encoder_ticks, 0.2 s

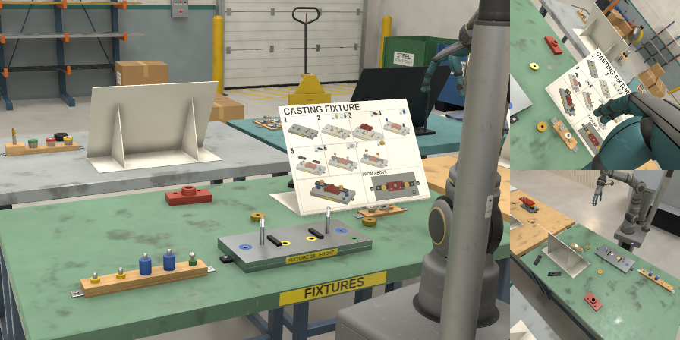R joints 25 -8 -29 84 26 81 -53, 323 -241 365, 0 0 -100, 100 0 0, 81, tips 13 -10 103, 20 89 104, 5 90 105. Torso joints 524. Base. Camera -580 907 578, 78 -56 -28, -58 -82 2
2336,1960,1724,2999,2343,2967,1441,81,13,-10,103,20,89,104,5,90,105,524,0,0,2048

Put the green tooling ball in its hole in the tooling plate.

2335,1957,1726,3003,2341,2965,1442,81,13,-10,103,20,89,104,5,90,105,524,0,0,2048
